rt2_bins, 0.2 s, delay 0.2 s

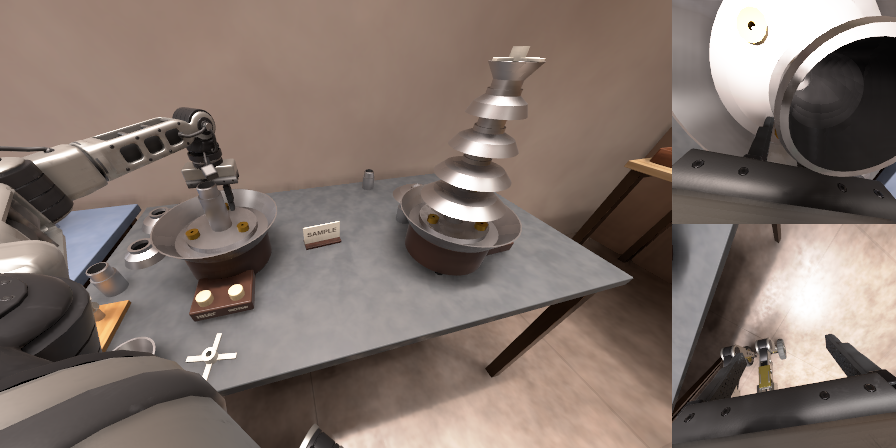R 387 -309 254, 0 0 -100, 0 -100 0, 110. L 388 566 133, 0 0 -100, -73 69 1, 29. Base. Head 31 38. Camera 113 45 466, 67 41 -61, 52 -85 0

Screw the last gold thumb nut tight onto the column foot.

0 128 128 128 128 128 128 0 120 129 128 128 128 128 189 128 128 128 128 128
